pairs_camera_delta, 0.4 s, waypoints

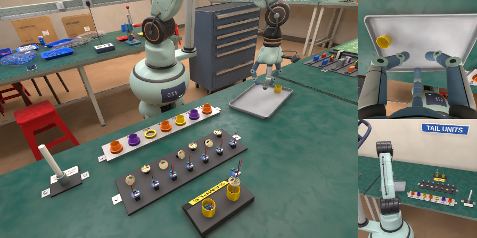R 347 -145 797, 8 82 57, -96 22 -18, 38, tips 0 -27 147, 23 14 147, -23 14 147. Base. Camera 439, -9 -82 -57

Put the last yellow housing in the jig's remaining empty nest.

position x=+76 y=-22 z=+29 rotation rx=+0.1 ry=+0.5 rz=-0.6 grip=-1 thumb thumb_x=+0 thumb_y=+0 thumb_z=+0 index index_x=+0 index_y=+0 index_z=+0 middle middle_x=+0 middle_y=+0 middle_z=+0 | base forward=+0 left=+0 turn_left=+0.0
